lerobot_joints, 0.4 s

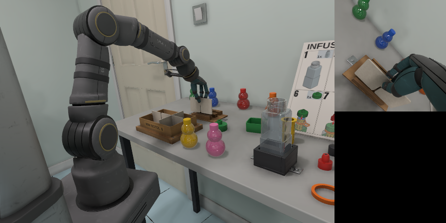R joints -2 13 -20 103 -3 28 12, 530 -138 85, 0 0 -100, 90 -43 0, 0, tips 12 34 103, 17 46 105, 1 45 103. Torso joints 407. Base. Camera -290 -384 314, 86 42 -29, 40 -91 -13
{"j1.pos": -1.8, "j2.pos": 12.9, "j3.pos": -19.6, "j4.pos": 103.3, "j5.pos": -3.1, "j6.pos": 28.2, "j7.pos": 12.0, "grip.pos": 0, "thumb_x.pos": 11.9, "thumb_y.pos": 33.7, "thumb_z.pos": 103.0, "index_x.pos": 17.3, "index_y.pos": 45.5, "index_z.pos": 104.7, "middle_x.pos": 1.3, "middle_y.pos": 45.2, "middle_z.pos": 103.2, "t1.pos": 406.9, "forward.pos": 0.0, "left.pos": 0.0, "turn_left.pos": 0.0}

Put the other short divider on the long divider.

{"j1.pos": -10.2, "j2.pos": 8.1, "j3.pos": -23.2, "j4.pos": 99.1, "j5.pos": -18.2, "j6.pos": 41.0, "j7.pos": 36.1, "grip.pos": 0, "thumb_x.pos": 12.9, "thumb_y.pos": 43.4, "thumb_z.pos": 101.1, "index_x.pos": 17.1, "index_y.pos": 40.3, "index_z.pos": 103.3, "middle_x.pos": 3.0, "middle_y.pos": 40.5, "middle_z.pos": 102.2, "t1.pos": 406.9, "forward.pos": 0.0, "left.pos": 0.0, "turn_left.pos": 0.0}
